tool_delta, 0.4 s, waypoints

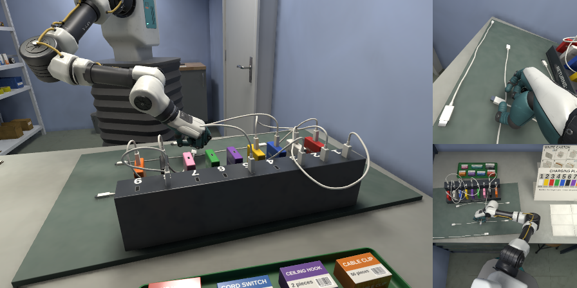R -76 308 714, -1 95 31, 100 -1 5, 12, tips 18 28 107, 18 66 108, 6 44 75, -10 40 66, -22 39 59. Base. Camera 347, -1 39 92, 100 2 0

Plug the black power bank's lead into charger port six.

R492499529499520499501t501499500i500499500m500500500r500500500l501500500
